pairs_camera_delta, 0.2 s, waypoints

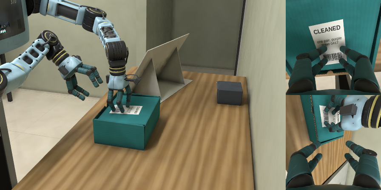R -186 -23 1129, 68 72 12, 68 -58 -44, 60, tips 19 -38 131, 19 38 131, -19 38 131, -19 -39 131. L -86 43 1223, 5 92 38, -39 37 -84, 30, tips 19 23 131, 19 -23 131, -19 -23 131, -19 23 131. Base. Camera 636, 1 -92 -40

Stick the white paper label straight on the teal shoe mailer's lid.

R: position x=+0 y=+0 z=+0 rotation rx=+0.0 ry=+0.6 rz=+0.5 grip=-1 thumb thumb_x=+0 thumb_y=+0 thumb_z=+0 index index_x=+0 index_y=-1 index_z=+0 middle middle_x=+0 middle_y=-1 middle_z=+0 ring ring_x=+0 ring_y=+0 ring_z=+0 | L: position x=-2 y=-3 z=-1 rotation rx=+0.1 ry=-0.1 rz=+0.2 grip=+1 index index_x=+0 index_y=-1 index_z=+0 middle middle_x=+0 middle_y=+0 middle_z=+0 ring ring_x=+0 ring_y=+1 ring_z=+0 | base forward=+0 left=+0 turn_left=+0.0
